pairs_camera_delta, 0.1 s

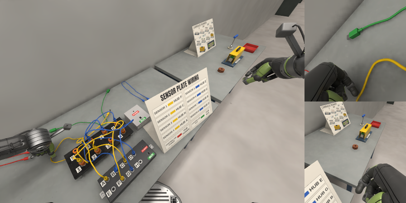R 356 -87 452, -36 37 86, 64 -57 52, 11, tips 18 29 107, 17 66 108, 7 44 74, -10 40 66, -21 39 59. L -501 265 583, -4 85 52, 84 31 -45, 8, tips 17 -29 115, 17 -59 117, 6 -44 70, -10 -41 61, -22 -40 55. Base. Head 0 48. Camera 620, 0 -67 -74

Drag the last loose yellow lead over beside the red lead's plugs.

R: position x=+2 y=+1 z=-1 grip=+1 thumb thumb_x=+0 thumb_y=+0 thumb_z=+0 index index_x=+0 index_y=+0 index_z=+0 middle middle_x=+0 middle_y=+0 middle_z=+0 ring ring_x=+0 ring_y=+0 ring_z=-1 little little_x=+0 little_y=+0 little_z=+0 | L: position x=+1 y=+0 z=-1 grip=+37 thumb thumb_x=-2 thumb_y=+23 thumb_z=+8 index index_x=-2 index_y=-31 index_z=+8 middle middle_x=+0 middle_y=+0 middle_z=+2 ring ring_x=+0 ring_y=+0 ring_z=+3 little little_x=+0 little_y=+0 little_z=+2 | base forward=+0 left=+0 turn_left=+0.0 | head pan=-0.1 tilt=-0.1
